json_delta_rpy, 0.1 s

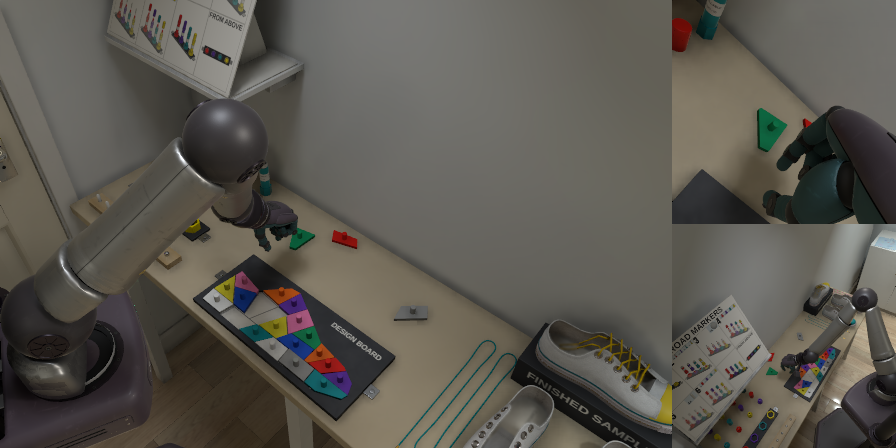R 456 252 87, 1 1 -100, 85 52 1, 10, tips 15 29 125, 15 66 126, 6 42 72, -10 41 64, -21 40 58. Camera 208 -582 955, 31 65 -69, 90 -43 1

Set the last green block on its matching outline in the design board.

{"arm": {"position": {"x": 18.5, "y": 12.6, "z": -5.5}, "rotation": {"roll": -0.1, "pitch": 0.1, "yaw": -0.4}}}
